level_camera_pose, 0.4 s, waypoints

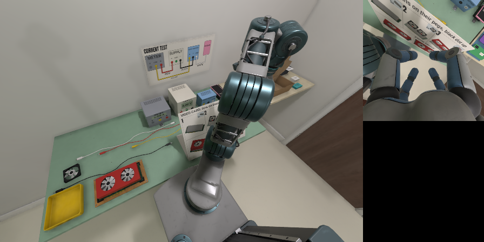R 278 396 428, -7 99 10, 98 5 19, 47, tips 0 -33 157, 33 0 157, 0 33 157, -33 0 157. Base. Head -28 51. Camera 736, 0 78 62, 100 0 0
R569599357493599510598505519047t500500500i500500500m500500500r500500500 B500500500 E500500

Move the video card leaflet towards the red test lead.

R546605372536593501593464495047i501500500m500501500r499500500 E501500
